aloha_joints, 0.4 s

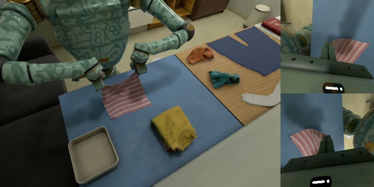R joints 87 25 -105 115 122 -91 19, 292 -65 144, -32 1 -95, -94 -10 32, 2. L joints 60 44 -77 128 125 -123 40, 265 164 144, -33 2 -94, 94 9 -33, 2. Torso joints 382. Base. Camera 795 -32 746, -52 22 -83, 36 93 2
[1.051, 0.772, -1.346, 2.229, 2.185, -2.153, 0.698, 0.02, 1.522, 0.434, -1.829, 2.002, 2.129, -1.581, 0.330, 0.02, 0.382, 0.000, 0.000, 0.000]

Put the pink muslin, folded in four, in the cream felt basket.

[0.942, 0.772, -1.343, 2.235, 2.139, -2.132, 0.691, 0.04, 1.449, 0.436, -1.860, 2.016, 2.099, -1.550, 0.320, 0.03, 0.382, 0.000, 0.000, 0.000]
